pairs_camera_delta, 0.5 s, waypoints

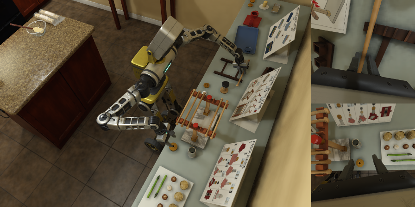R 99 224 1400, 52 57 64, -33 82 -47, 55. L 717 -255 1912, 44 63 64, -75 -13 64, 23. Base. Camera 1572, -10 -53 -84

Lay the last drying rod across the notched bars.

R: position x=+0 y=+0 z=+0 rotation rx=+0.0 ry=+0.0 rz=+0.4 | L: position x=+0 y=+0 z=+0 grip=-23 | base forward=+0 left=+0 turn_left=+0.0
